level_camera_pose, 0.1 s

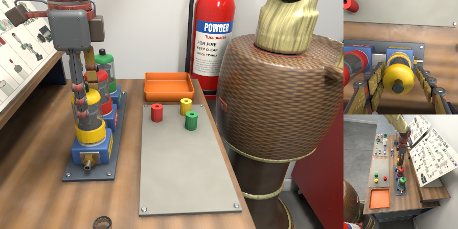R -155 253 426, 0 100 0, 17 0 -99, 60. Camera 1242, 2 53 85, 100 -3 0
R461563356500600500517500401060

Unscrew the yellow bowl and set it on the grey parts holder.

R461563357500600500515500401067
